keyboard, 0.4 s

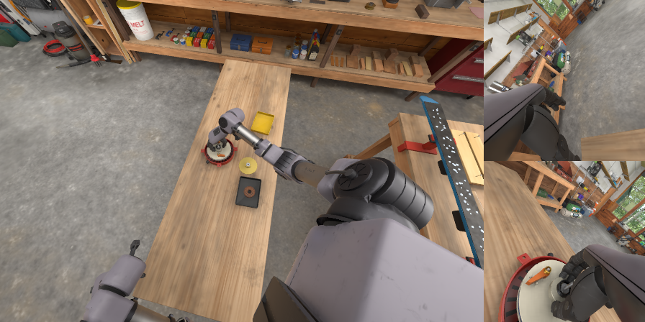R -127 774 433, 0 100 -1, -95 0 -30, 35, tips 15 22 124, 23 73 125, 5 72 125, -12 42 56, -28 39 51. L -406 672 -144, -4 97 -23, 97 9 21, 96, tips 15 12 123, 26 -105 124, 5 -106 125, -16 -106 122, -40 -102 103. Base. Camera 831, 0 91 41, 100 0 0

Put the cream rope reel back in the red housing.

R> f4 x1 thumb -1 -18 4 index 1 10 2 middle 0 9 2 ring 0 0 -1 little 0 -1 0
